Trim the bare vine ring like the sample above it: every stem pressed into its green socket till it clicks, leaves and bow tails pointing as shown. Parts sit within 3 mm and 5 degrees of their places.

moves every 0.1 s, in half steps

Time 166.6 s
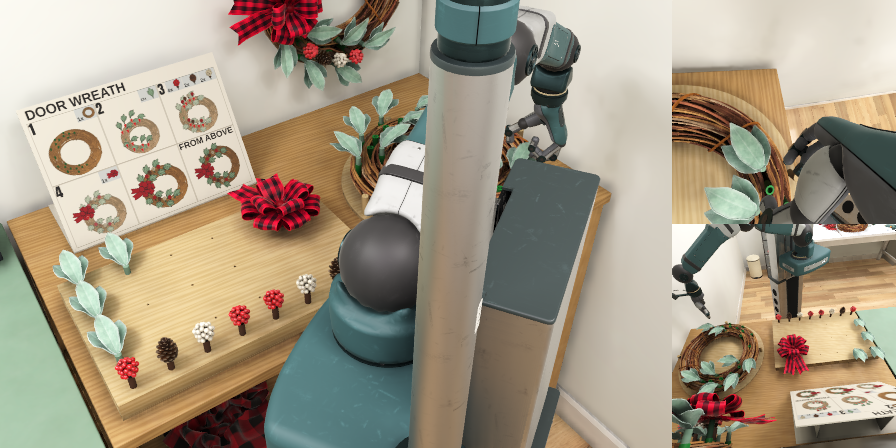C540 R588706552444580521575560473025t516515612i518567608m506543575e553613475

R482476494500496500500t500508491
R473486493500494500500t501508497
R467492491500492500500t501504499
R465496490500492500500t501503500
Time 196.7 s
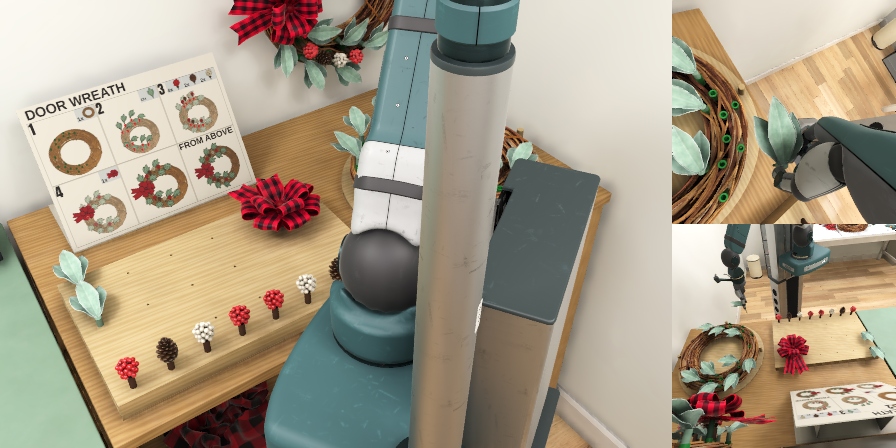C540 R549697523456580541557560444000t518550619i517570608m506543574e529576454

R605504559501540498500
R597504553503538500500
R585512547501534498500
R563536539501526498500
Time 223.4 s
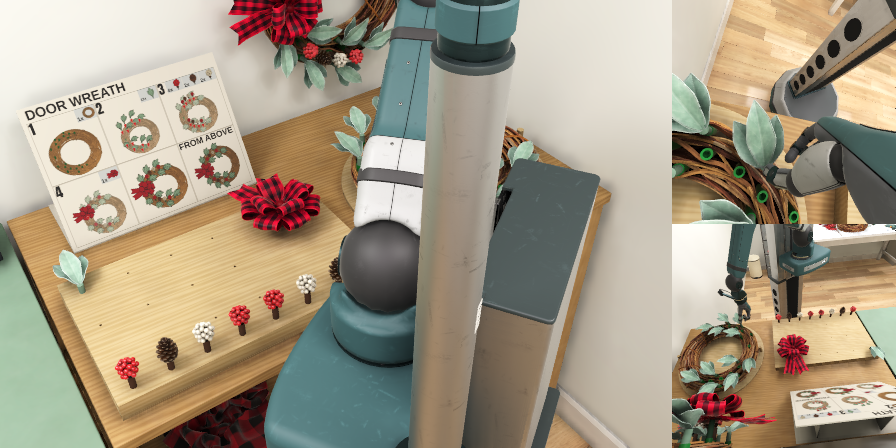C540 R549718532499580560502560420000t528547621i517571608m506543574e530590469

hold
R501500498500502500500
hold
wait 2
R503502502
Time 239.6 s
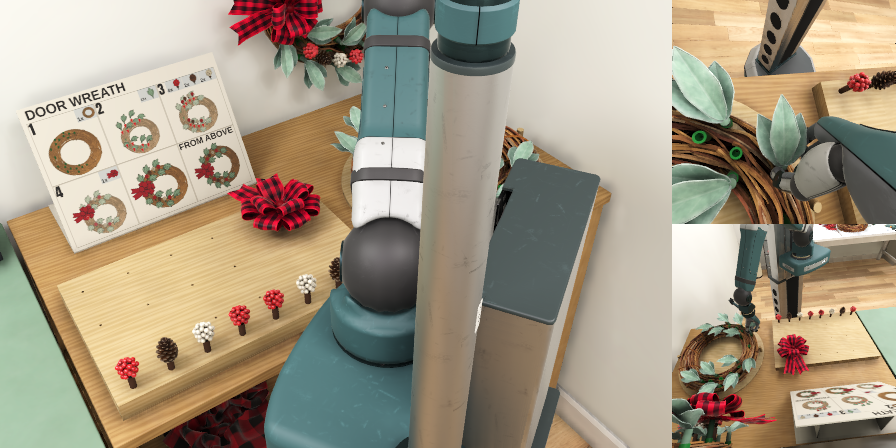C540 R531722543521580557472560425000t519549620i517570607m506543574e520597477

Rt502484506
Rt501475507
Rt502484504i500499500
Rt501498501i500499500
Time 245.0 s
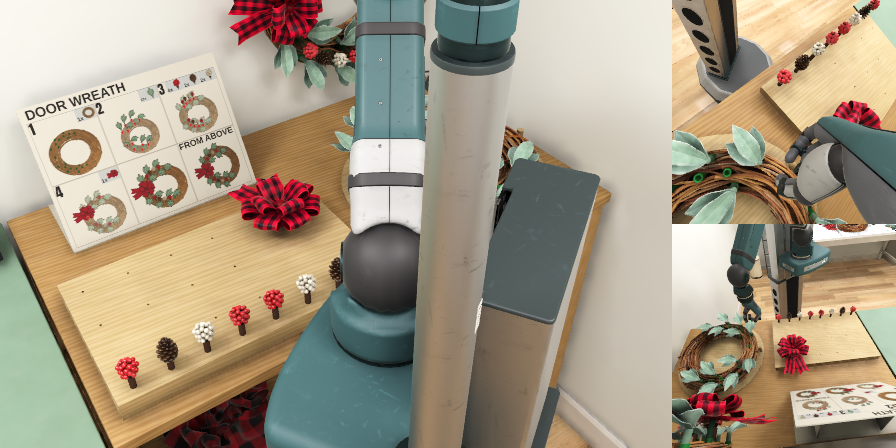C540 R528697540548580537437560451000t510546620i517570607m506543574e516585467

Rt501499500i500501502
Rt501488504i500508511m499501512
R502500501t501468507i501521517m498514535
Rt498452504i504530514m499537547
Rt500454499i506525506m501558538
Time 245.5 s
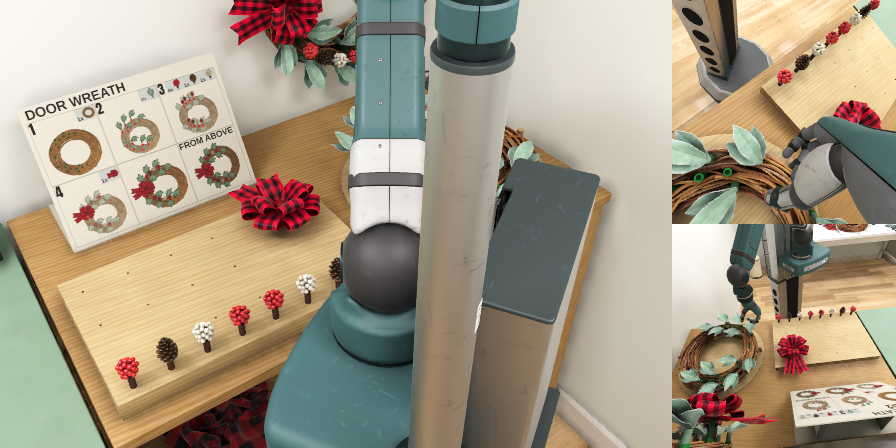C540 R528697540548580537437560451040t510519627i518592625m505555608e516585467

Rt505469496i506513500m502545518
Ri504504499m502527502
Rm501512499
hold
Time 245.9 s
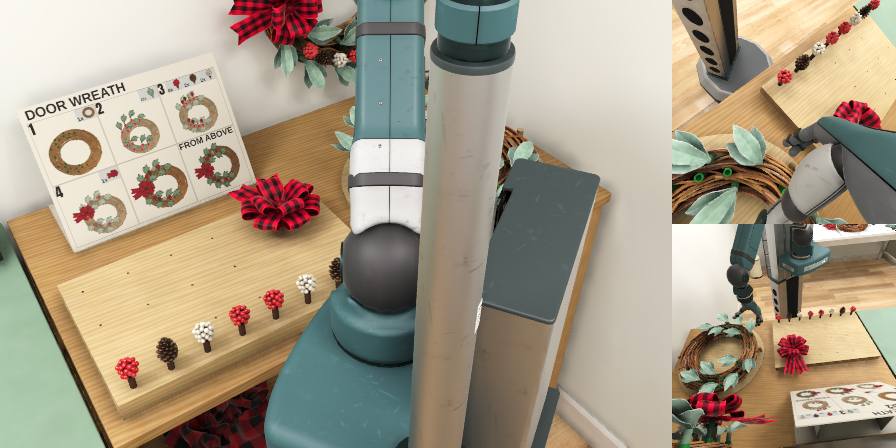C540 R528697540548580537437560451096t515488623i524605624m507602625e516585467

Rm500504500
hold
R486500495500502500500t500516501i500488501m500488500
R463500490503506500500t500511501
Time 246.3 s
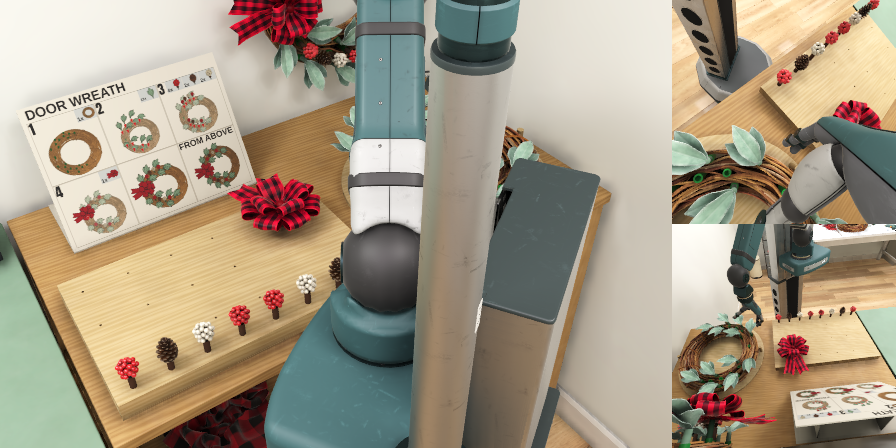C540 R527697540548580536436560452096t515491624i524603625m507604625e515585467

R436500483507510500500t500514501i500487500m500488500
R410500474512514501500t500511500i500490500m500488500
R393500470513518502500t500512500i500488500m500488500
R385500464514520505500t500502500i500499500m500497500
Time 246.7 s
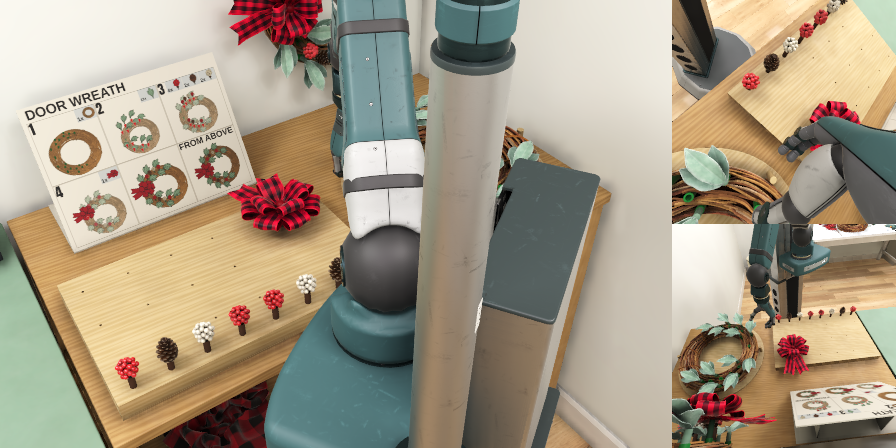C540 R509697535551578537431563463063t515508625i524586626m507586625e507581462

R383500460513522507500t500510500i500495500m500496500
R383498457513522509500t500503500i500496500m500496500
R384498453512520511500i500496500
R384500448511520513500t500505499i500497499m500496499
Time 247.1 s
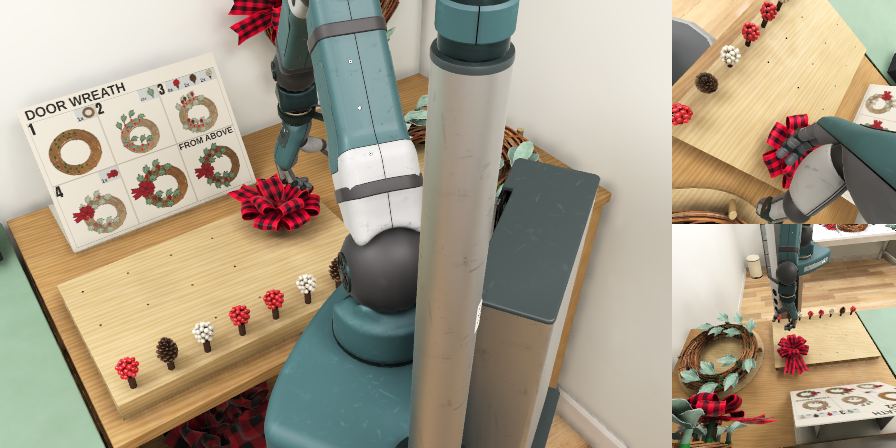C540 R484697526552578536422560481053t515513625i524581626m507582625e498577455

R387500441511520515500t501520497i499491499m500490498
R392498431510520517500t500505500i500497500m500497500
R398498423508520520500t500494501i500502501m500502501
R403498420505520521500
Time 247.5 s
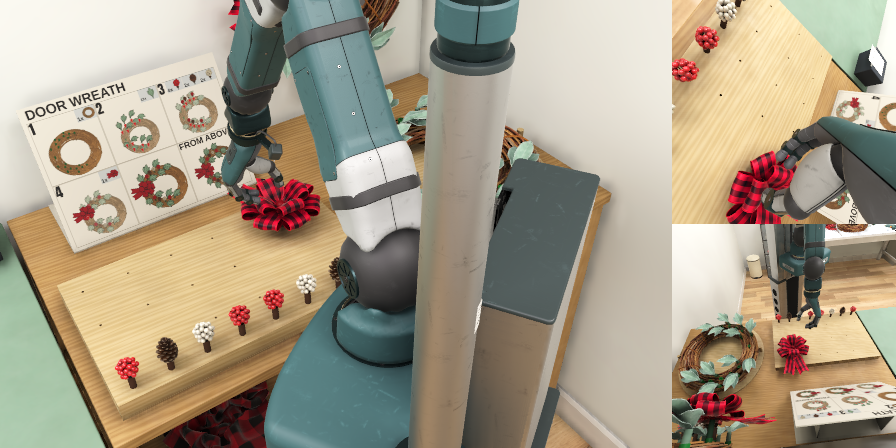C540 R462697512547581534414550498041t515521624i523577625m507577625e491573446

R406498415504520522500t500492500i500503500
R412498409502520524500
R420498403501520526500
R427498400498518526500
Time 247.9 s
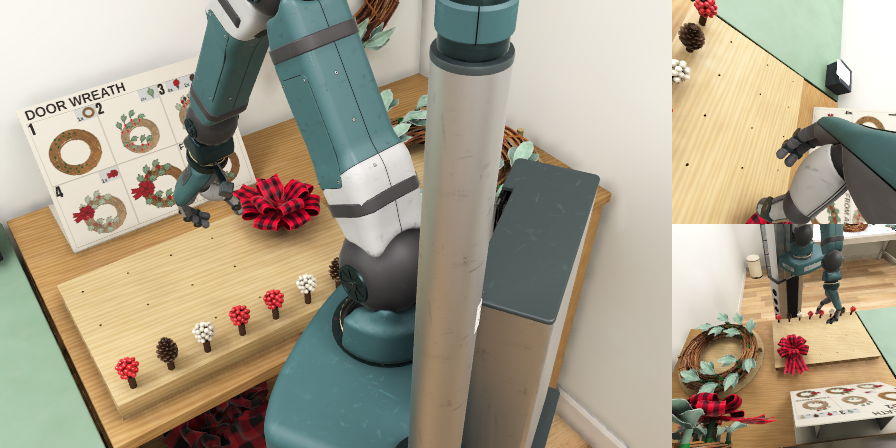C540 R444697493536588530407534512052t515513624i524580625m507580625e487569437

R433500397496518526500
R440500395492518529500
R448498398492516529500
R459498406491514526500
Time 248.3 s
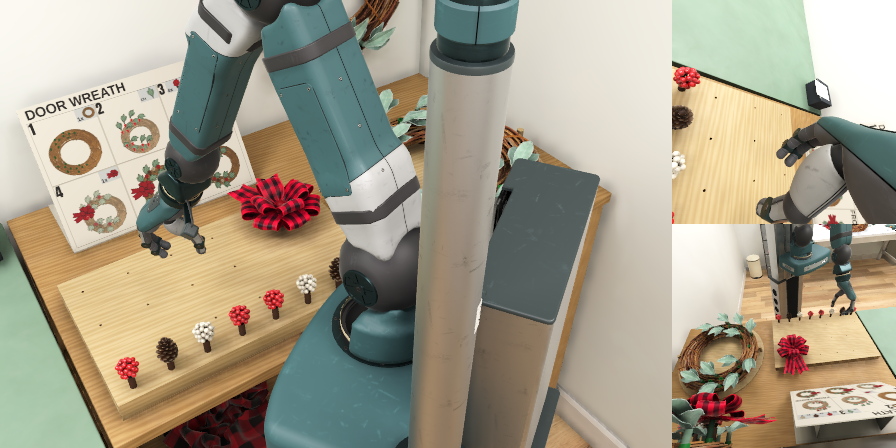C540 R431697471521595522404516524052t515513624i524580625m507580625e486567427

R469500421490512520500
R476500438491508516500
R480502449492506514500
R482502453492506511500
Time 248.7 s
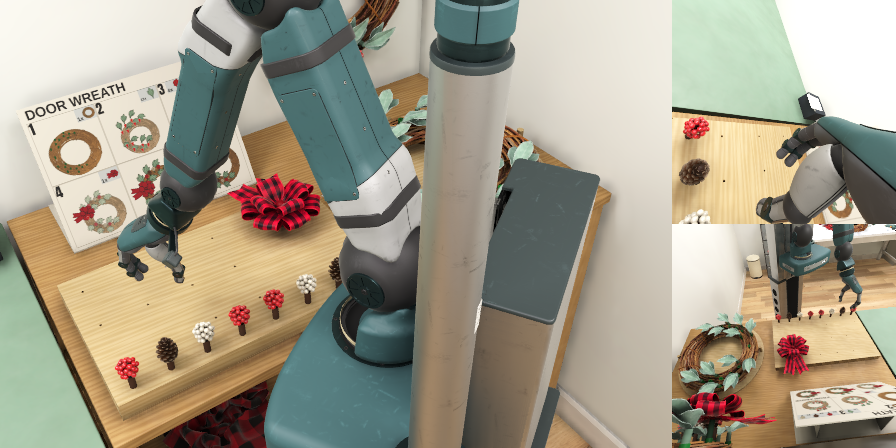C540 R426697459511598516405506529052t515513624i524580625m507580625e485566423

R486506458493504510500
R487512463493504510500
R492514474
hold
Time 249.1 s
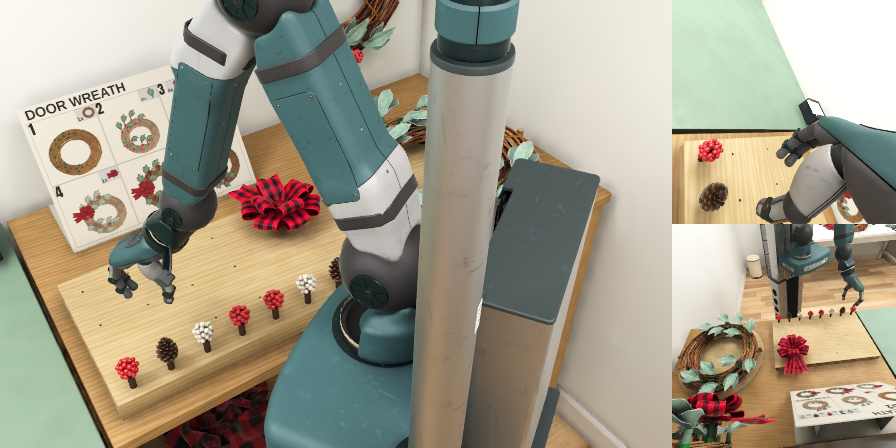C540 R423699450504599510405500532052t515513624i524580625m507580625e483567422

R498502496499500502500
hold
hold
B499500502
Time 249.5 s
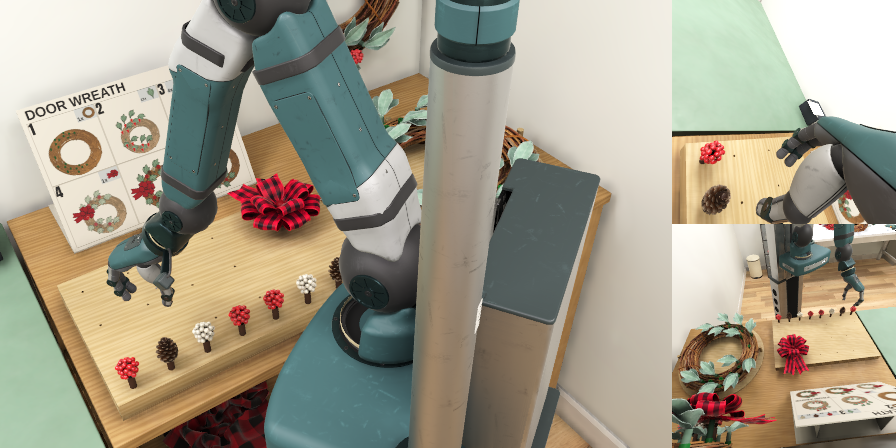C540 R422699449503599510405500533052t515513624i524580625m507580625e482567422

B495500511
B490500523
B485499535
R501498498 B480499546
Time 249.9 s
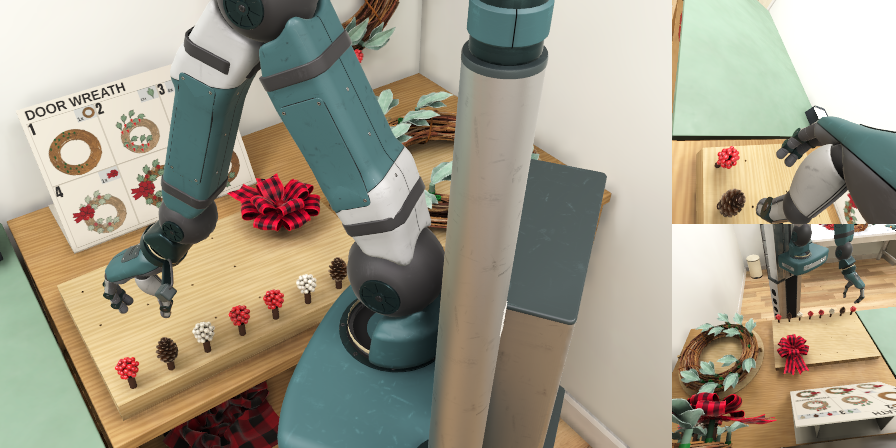C540 R423699441503599510404500526052t515513624i524580625m507580625e485567417

B476499555
B473498563
R501500498 B470498570
B468498573
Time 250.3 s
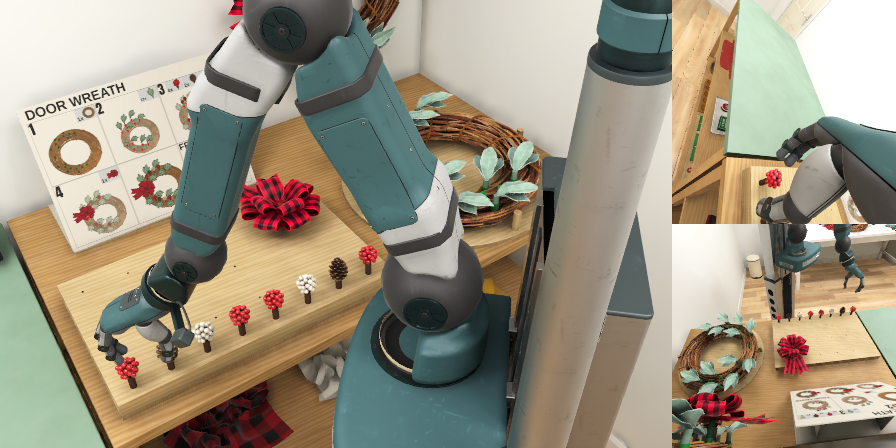C540 R428699416501599510400500507052t515513624i524580625m507580625e493567405

B468498574
B468498576
B468498574
B470498569
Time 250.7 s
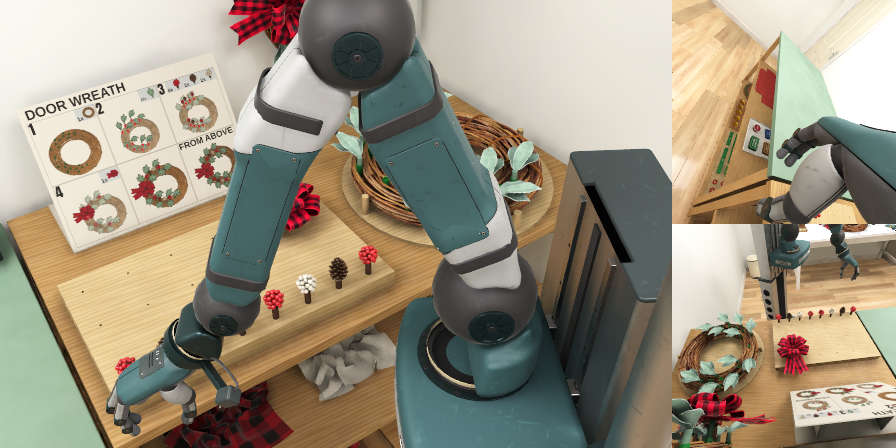C540 R440699389498599510401500485052t515513624i524580625m507580625e506567393

B472498564
B476498556
B480499546
B485499535
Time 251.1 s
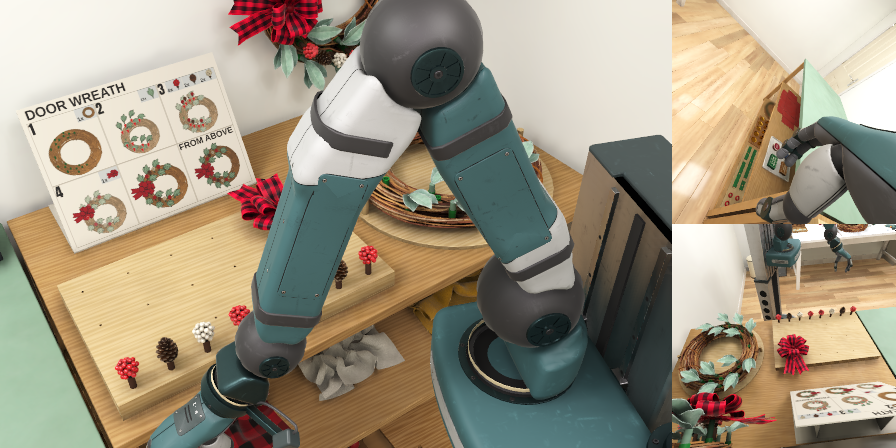C540 R454699370496599510405500467052t515513624i524580625m507580625e518567385

R499500502 B489499525
B495499513
R499500502 B499499502
B500499492
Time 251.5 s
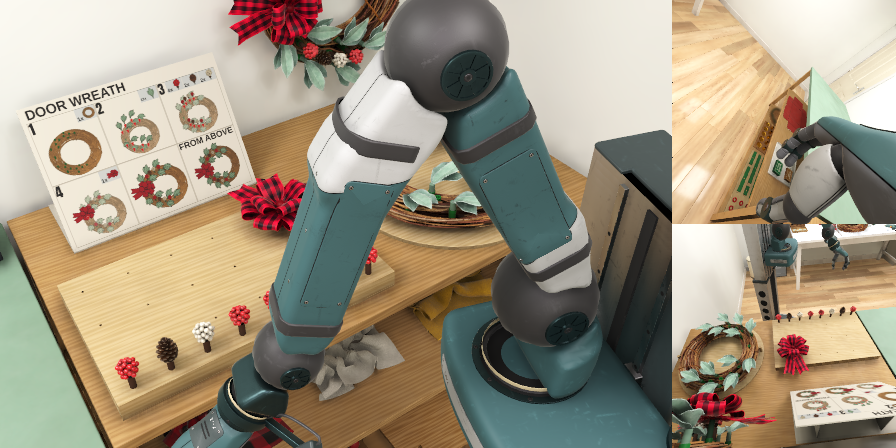C540 R458699366496599510407500463052t515513624i524580625m507580625e522567384

B500499484
B500499476
R499500502500500500500 B500499468
B500499461
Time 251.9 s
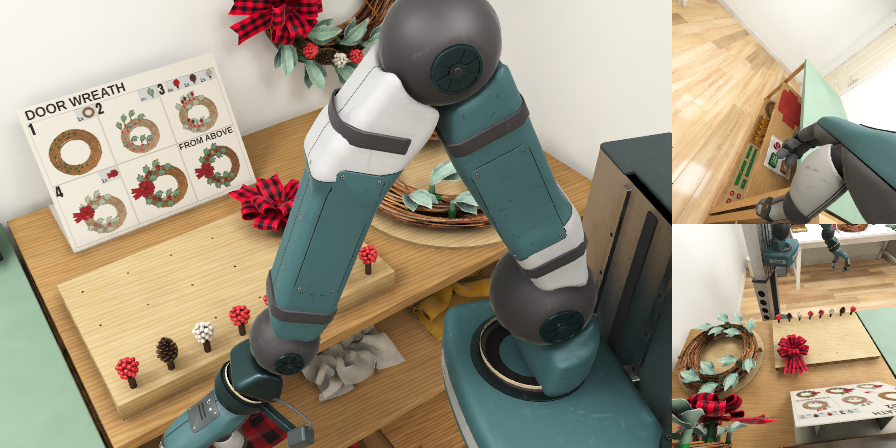C540 R456699374497599510405500470052t515513624i524580625m507580625e521567388

B500499454
B500499447
B500499441
B500499436
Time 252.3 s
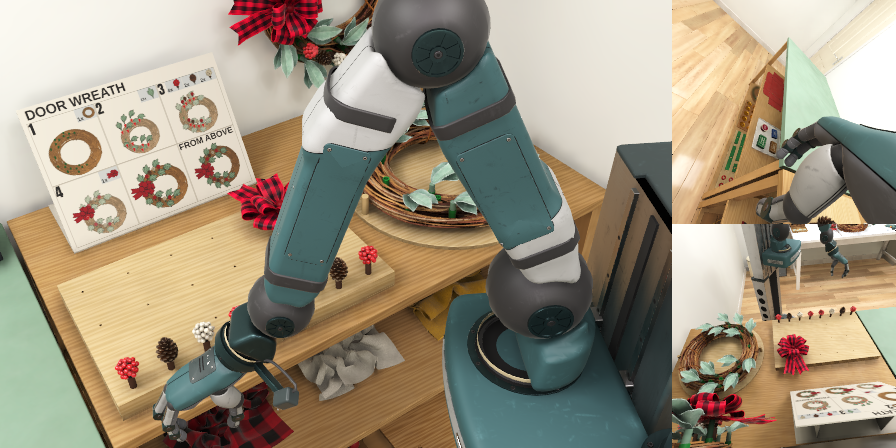C540 R454699393498599510401500486052t515513624i524580625m507580625e520567395

B500499431
B500499427
R500500503 B499499424
B499499421
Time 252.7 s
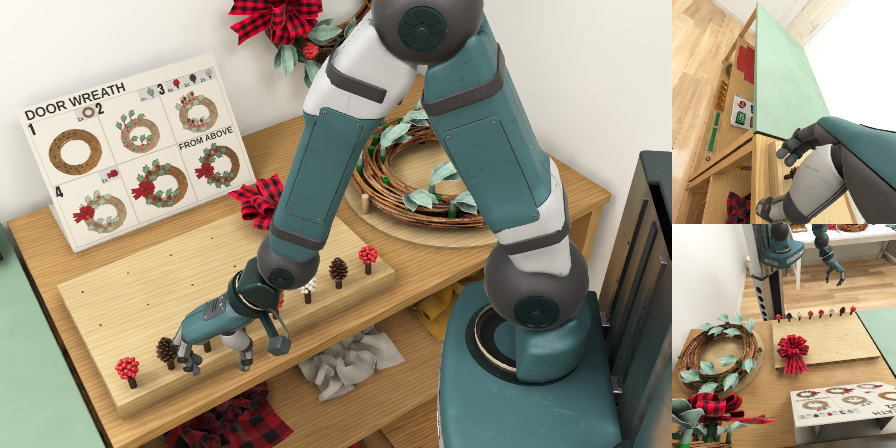C540 R456699418501599511400500508052t515513624i524580625m507580625e521567406

B499499419
B500499419
B499499418
B499499419
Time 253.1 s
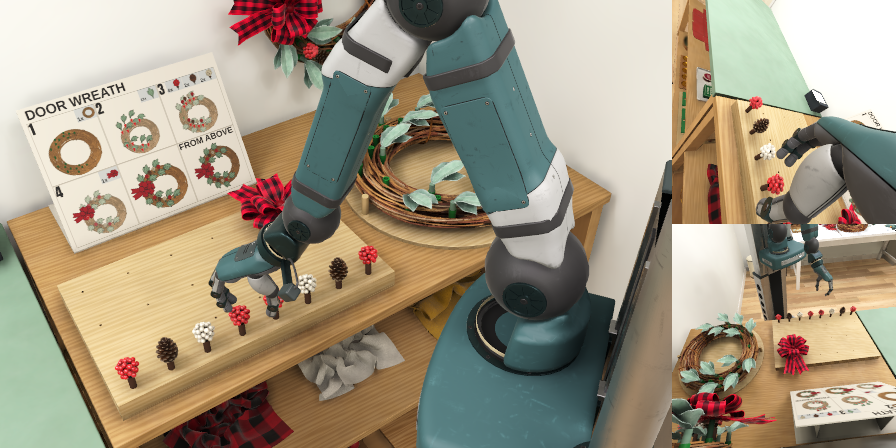C540 R464699446503599510405500532052t515513624i524580625m507580625e525567418

B499499419
B499499421
B499499425
B499499428
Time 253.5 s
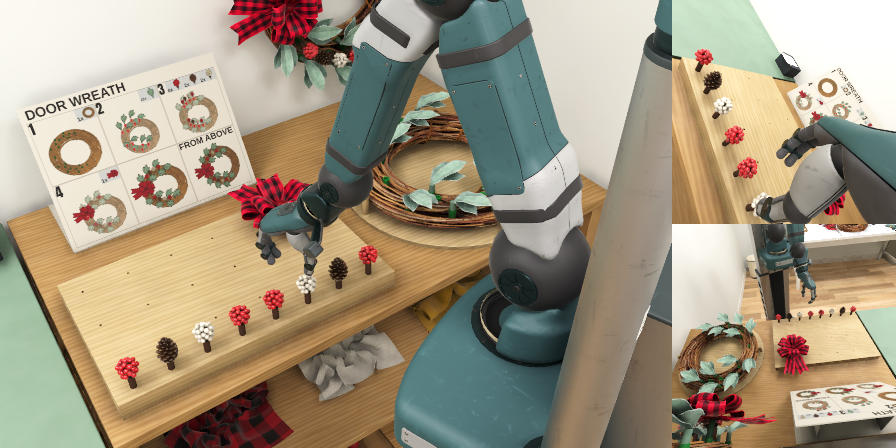C540 R479699469506599509416500554052t515513624i524580625m507580625e531567428

B499499434
R500500500 B499499439
B499499445
B499499450
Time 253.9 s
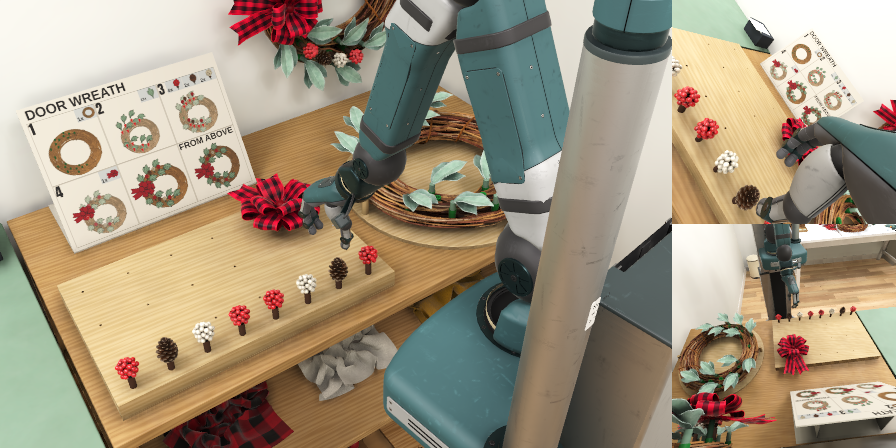C540 R493699484507599508426500567052t515513624i524580625m507580625e538567435

R500500500 B499499458
B499499465
B499499472
B499499479
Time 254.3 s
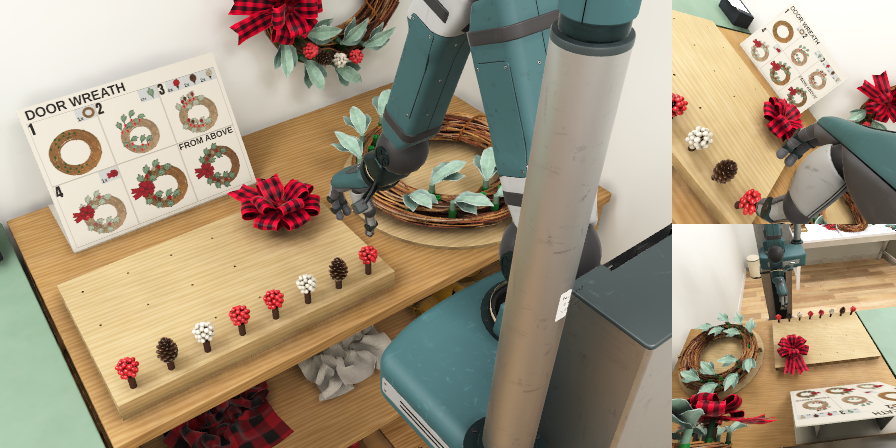C540 R505699493508599507436500577052t515513624i524580625m507580625e542567438

R500500500 B500499488
R498500499
hold
hold
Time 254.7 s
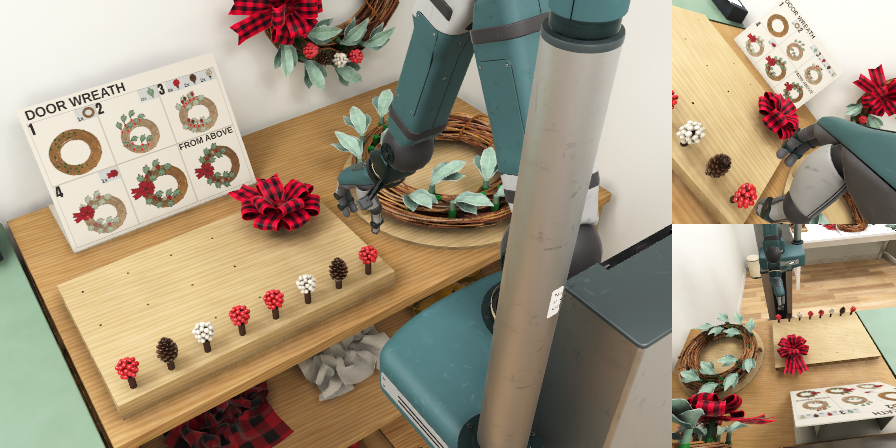C540 R507699494508599507437500578052t515513624i524580625m507580625e543567439

hold
hold
R502504501 B500500500
R505522504500502500500
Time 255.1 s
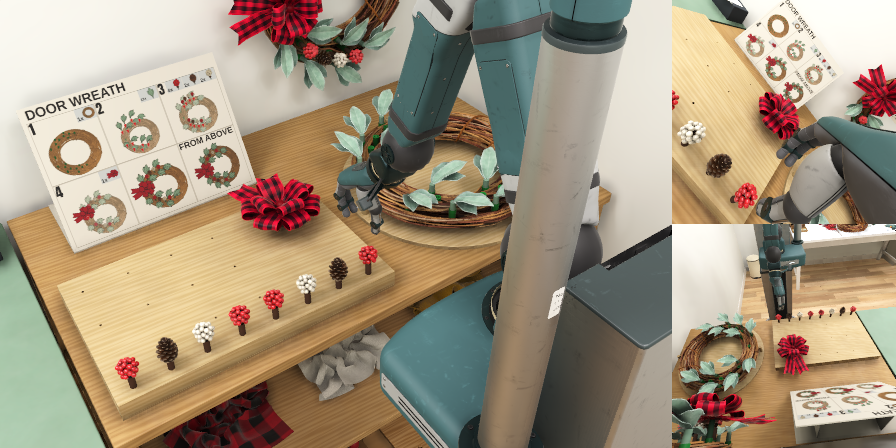C540 R507700494508599507437500578052t515513624i524580625m507580625e543567439

R507542507
R509554511500504500500
R510556510500504500500
R508554506
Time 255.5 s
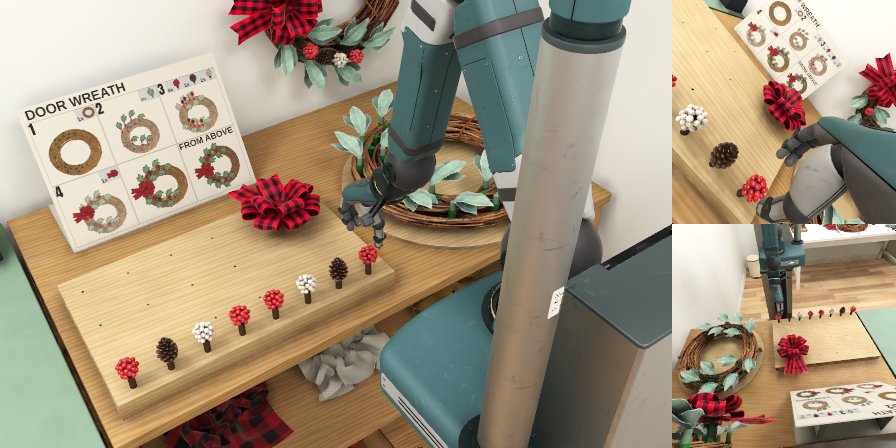C540 R509710496508599506439500579052t515513624i524580625m507580625e538573449

R505550504
R503542502
R502534501
R501520498
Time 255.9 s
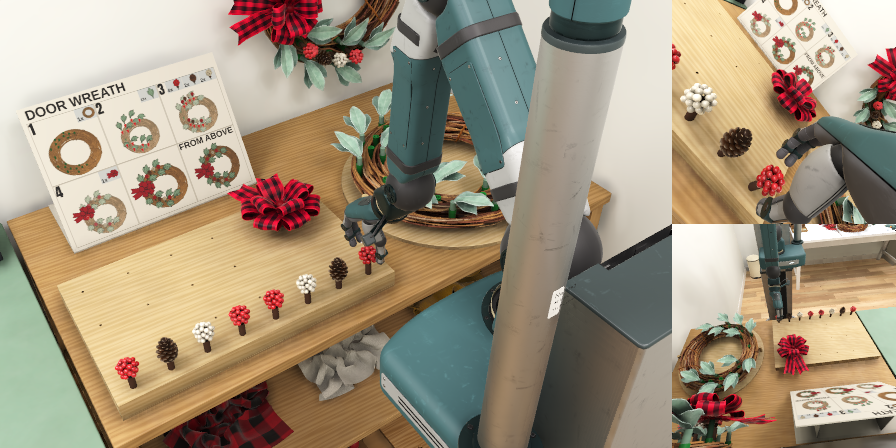C540 R510720496509599506440500580052t515513624i524580625m507580625e534581458

hold
hold
hold
Rt500506500i500495500m500495500
hold
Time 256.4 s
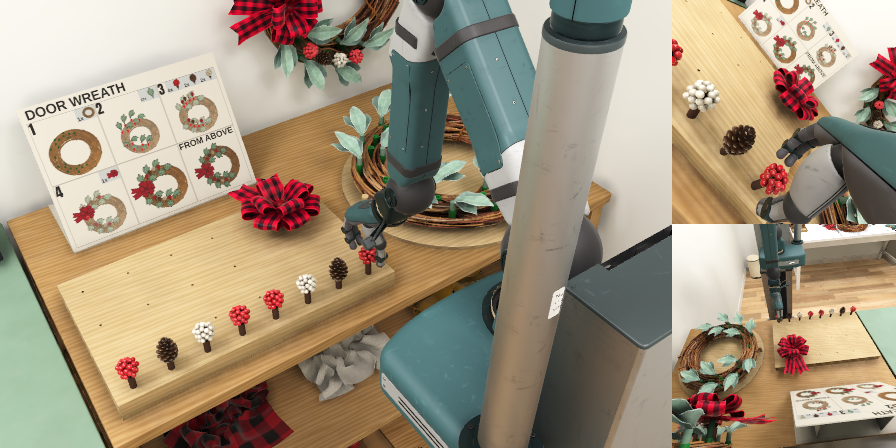C540 R510721496509599506440500580051t515514624i524580625m507579625e533581459

Rt500506500i500495500m500495500
Rt500504500i500495500m500495500
Rt500504500i500495500m500495500
Ri500495500m500495500
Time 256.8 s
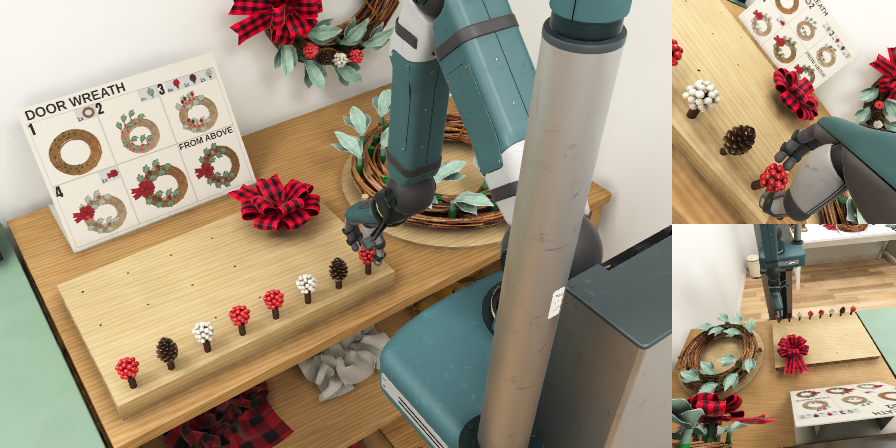C540 R510721496509599506440500580037t515520624i524573625m507572625e533581459

Rt500504500i500495500m500495500
Rt500504500i500495500m500495500
Rt500504500i500495500m500495500
Rt500501500i500499500m500499500
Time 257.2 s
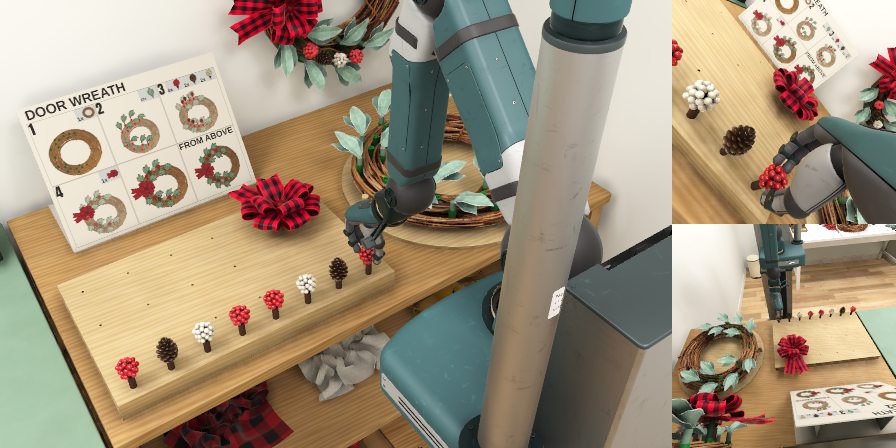C540 R510721496508599506440500580031t515522625i524568626m507568626e533581459

Rt501515496i499493498m499493497
Rt503530490i498487495m499487494
Rt504539484i498481493m499482491
hold
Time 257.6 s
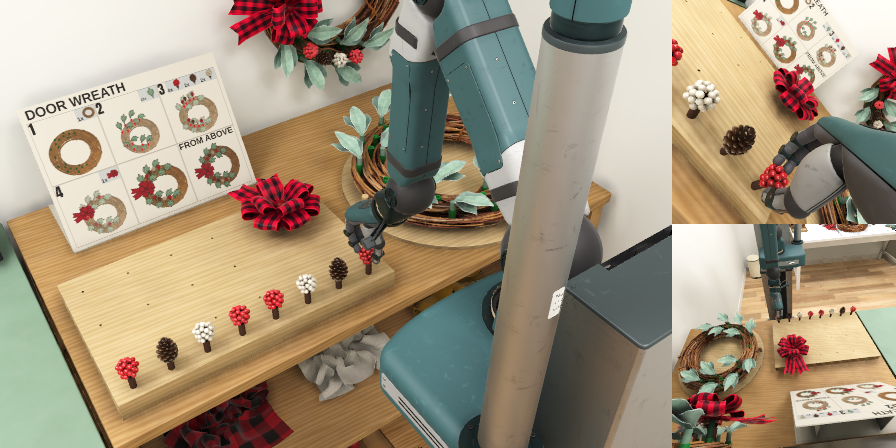C540 R510721496509599506440500580027t516525624i524567625m506567625e533581459

Rt504537485i498480494m499481492
hold
hold
hold
hold
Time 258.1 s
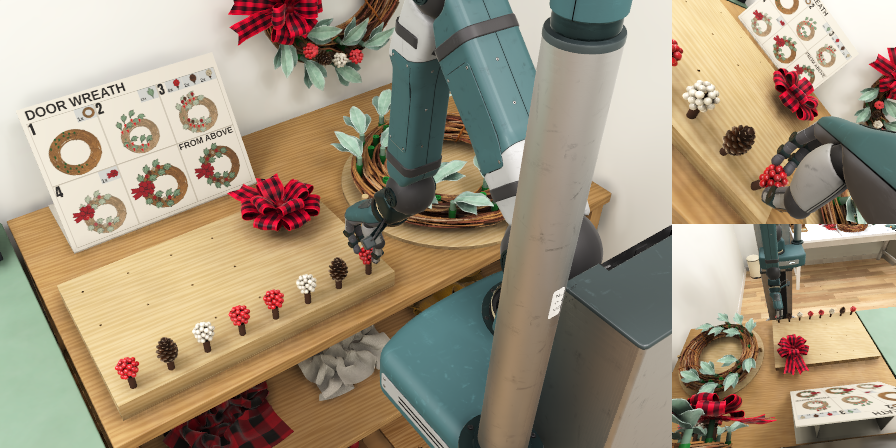C540 R510721496508599506440500580026t516525624i525566625m505566625e533581459

R502482501
R502464501
R500460500
R500462500
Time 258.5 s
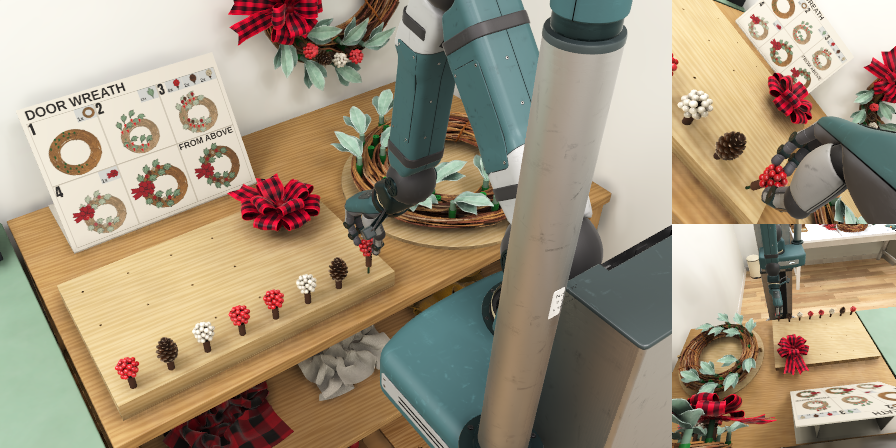C540 R510715496508599507440500580025t516525624i525566625m504566625e536576454

R499456502
R500444500
R503428500
R505414504500502500500t503537484i496481492m501482492
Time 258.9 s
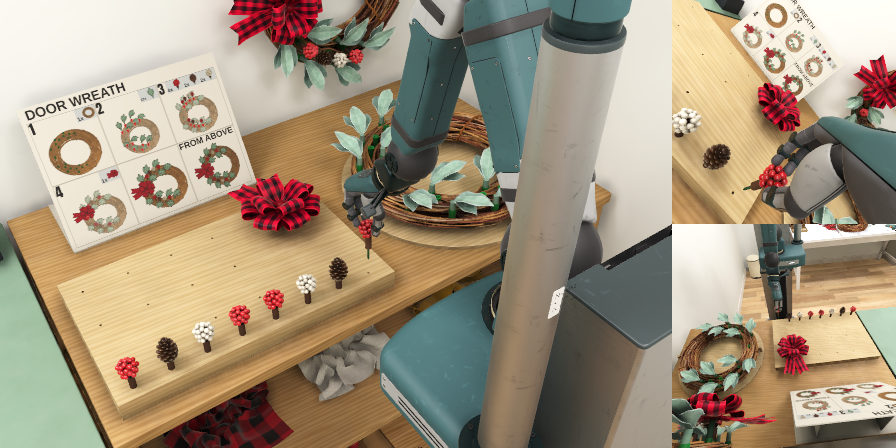C540 R510702496508599507440500580025t516525624i525566625m504566625e542568442

R513410517500506500500
R527418534498510499500
R546440556500514497500
R559464575501518498500
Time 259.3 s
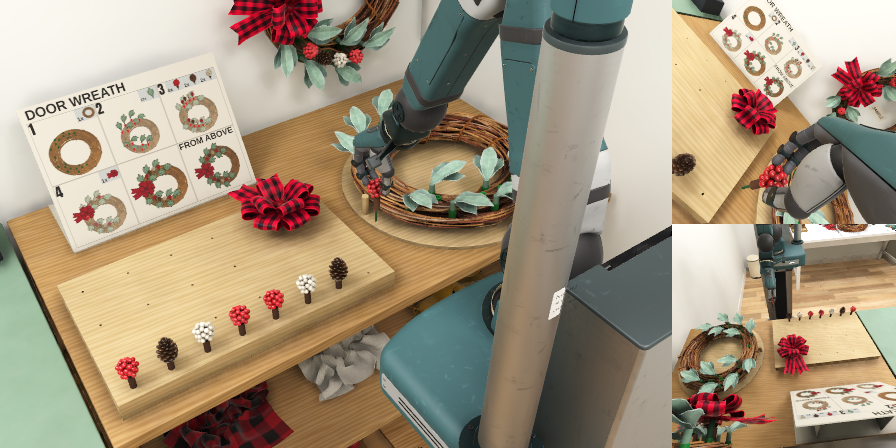C540 R515685503510599506445500584026t515525624i525566625m506566625e551562429

R568484586501522498500
R576496592501524498500
R580502595500524500500
R581504593500524500500
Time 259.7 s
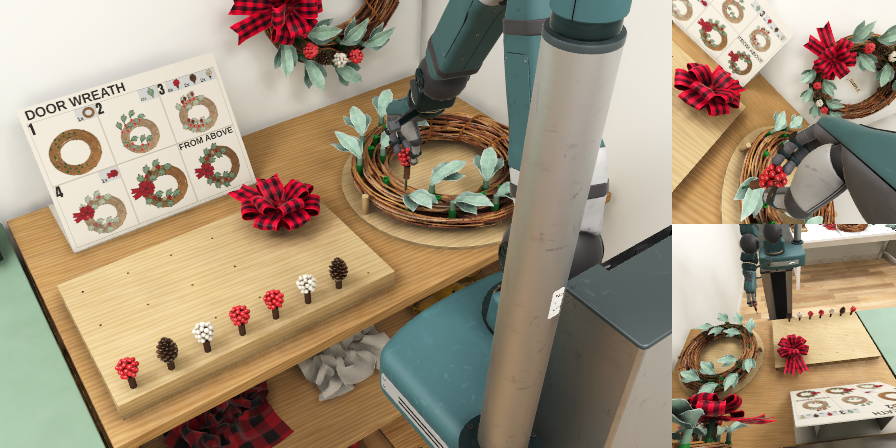C540 R530683522511599504461501592026t515525624i525566625m506566625e554565438

R577514588502522501500
R571530579502520501500
R554552559502516501500
R536568539502510501500
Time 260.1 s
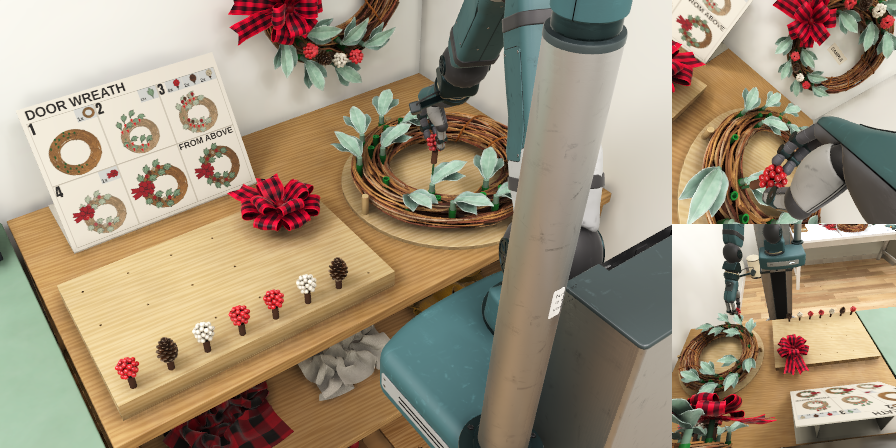C540 R544689538510599502475501597026t515525624i525566625m506566625e556571451

R520564520
R509548504
R504526498t505538484
R501508498500500500500
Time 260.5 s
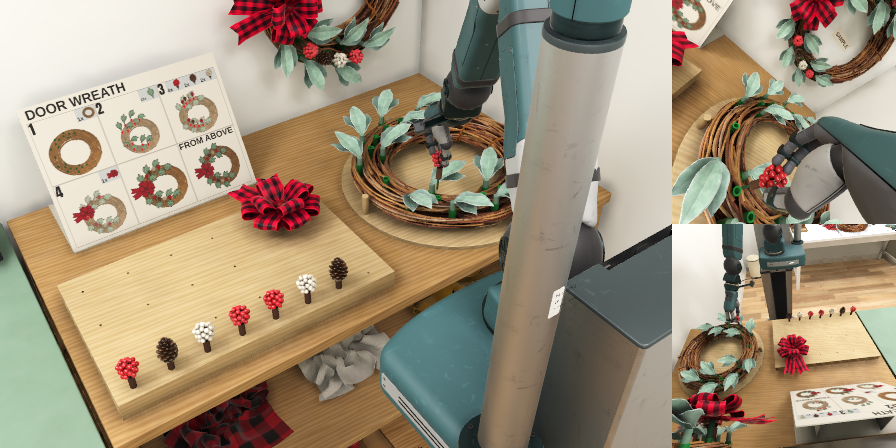C540 R546699541510599502477500597026t515525624i525566625m506566625e556576459

hold
hold
R502514501
R503526502
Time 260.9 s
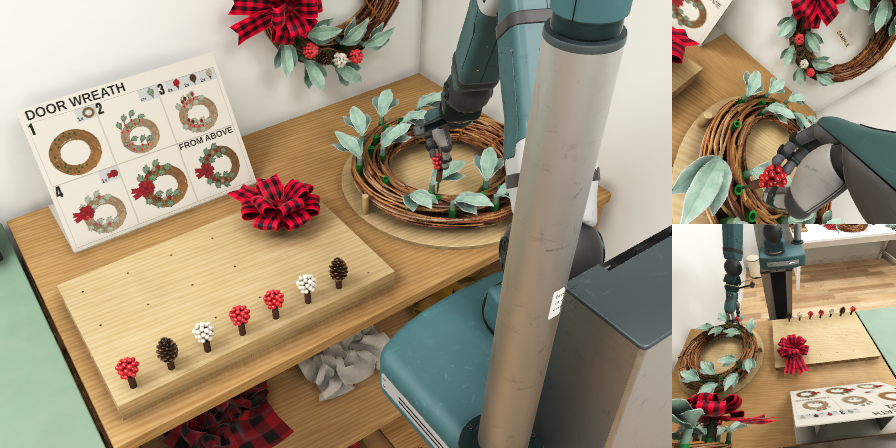C540 R546701541510599502477500597026t515525624i525566625m506566625e556577460

R502530501
R500528500
R498528499
R496530499
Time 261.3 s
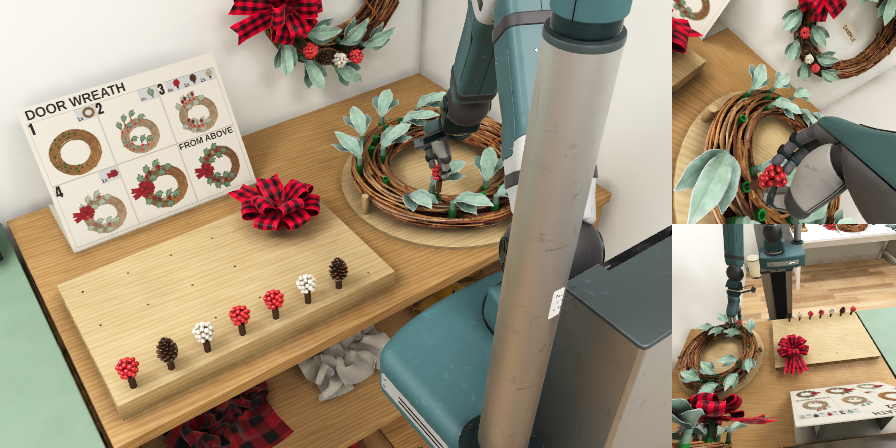C540 R546708541510599502477500597026t515525624i525566625m506566625e556580465

R497530500
R498528499
R498526499
R498530499t506538484i496480493
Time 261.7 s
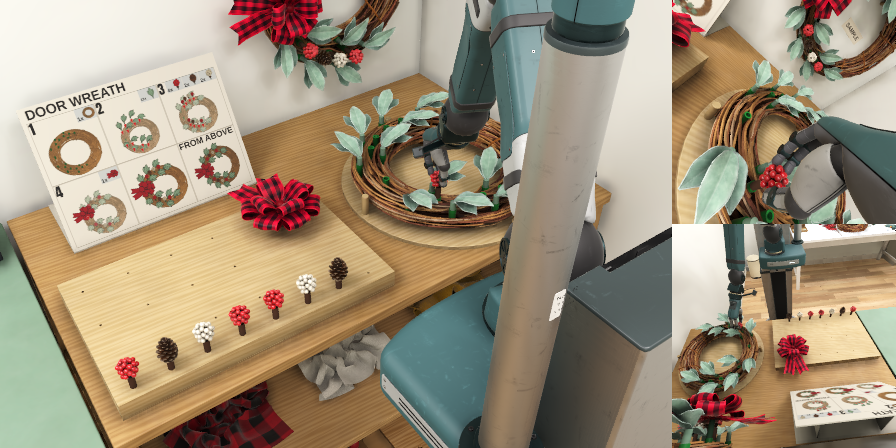C540 R546711541510599503477499597026t514525624i525565625m506566625e555583468

R498528499500500500500t505538484i496482494
hold
hold
R498522499t504530490i498486496m500486495
R500516500t501510498i500495499m500495499
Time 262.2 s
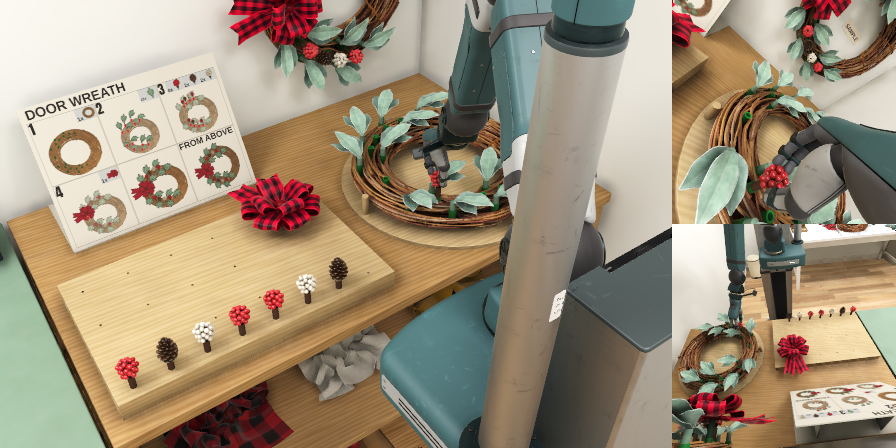C540 R546711541510599503477499597026t514525624i524566625m506566625e555583468

R500510500t500499500i500501500m500501500
R498506499t500497500i500503500m500503500
R500502497t500495500i499505500m500505500
R501496498t501487500i500515500m500514500
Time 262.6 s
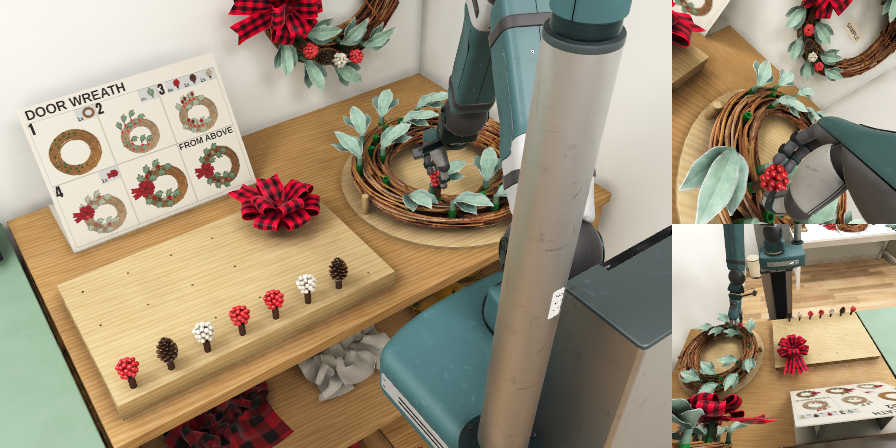C540 R546712541510599503477500597033t514521624i524569625m506570625e555583468

R500486500t501489500i499516500m500515500
R498476499t501494500i500509500m500509500
R493456493498498499500i500501500m501501500
R483440483498494499500t500502500
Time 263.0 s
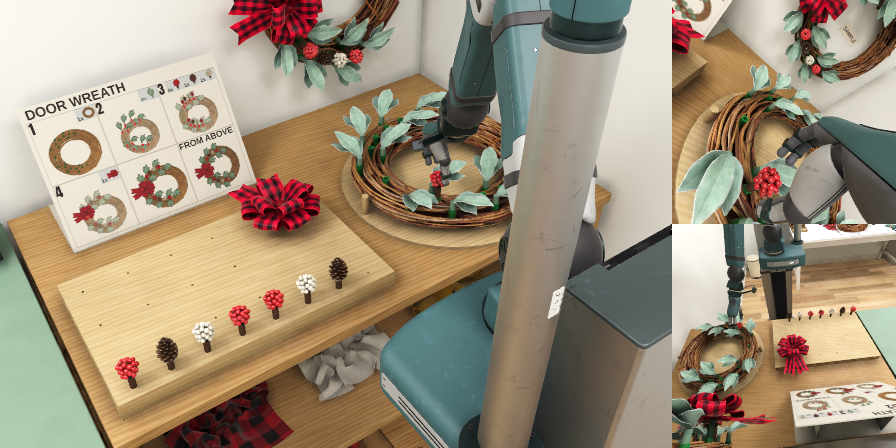C540 R545706540510599503476500597055t515512624i524582625m506582625e555579464

R464450461501488498500i500498500
R445470440501482498500
R427488423500478497500
R416498412500474497500
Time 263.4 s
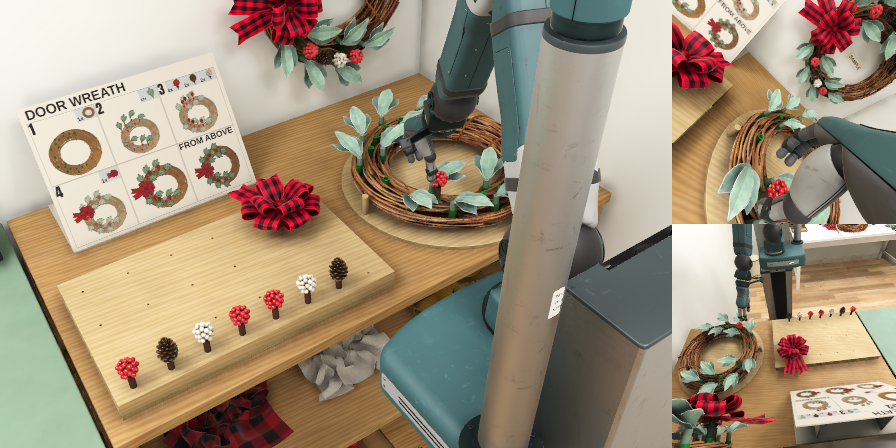C540 R534698528512599505464500593052t515513624i524580625m507580625e552572453

R410500405498472499500
R409502404498472499500
R407502403499470502500
R407502403499470502500
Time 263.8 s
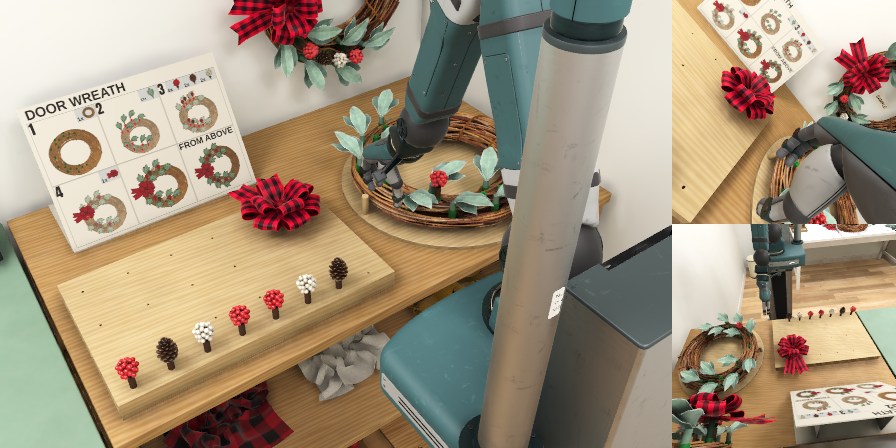C540 R516698508511599508445500583052t515513624i524580625m507580625e546568444

R409502407498472503500
R415506413498474503500
R426528424498476503500
R440546439498482503500
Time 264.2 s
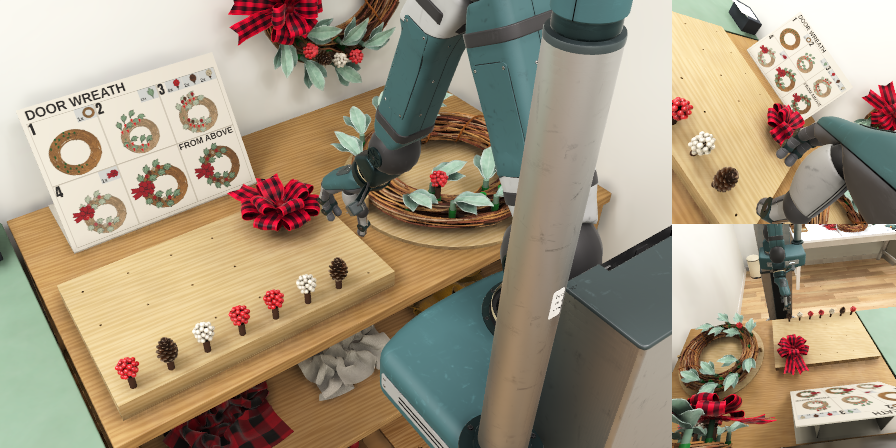C540 R499701490508599509429500571052t515513624i524580625m507580625e539568439

R461552462496490502500
R481546482
R493528493499498502500
hold
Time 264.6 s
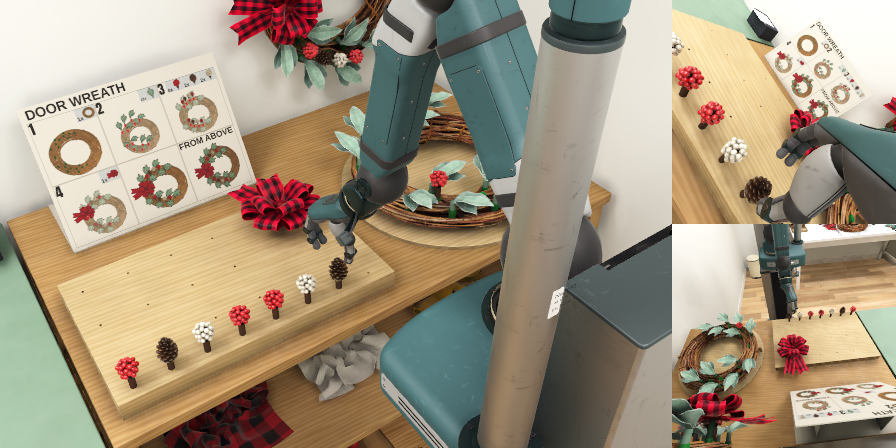C540 R494710486507599508426500567052t515513624i524580625m507580625e531573444

hold
hold
R504516505500502500500
R509532511500504500500
